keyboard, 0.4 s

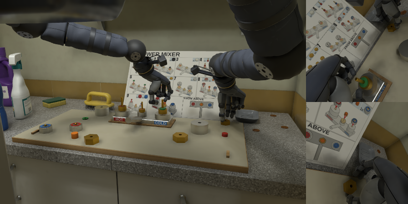R 260 286 862, -1 100 0, 64 0 77, 44, tips 15 17 124, 24 77 125, 7 77 125, -10 41 66, -22 39 59. L 25 243 882, 0 100 0, -69 0 -72, 19, tips 17 -23 107, 17 -71 107, 6 -43 72, -10 -40 63, -21 -39 56. Camera 335, 0 26 97, 100 1 0

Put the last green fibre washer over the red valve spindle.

R> f1 L> a75 r23 w15 q8 middle 0 0 1 ring 0 0 2 little 0 0 2
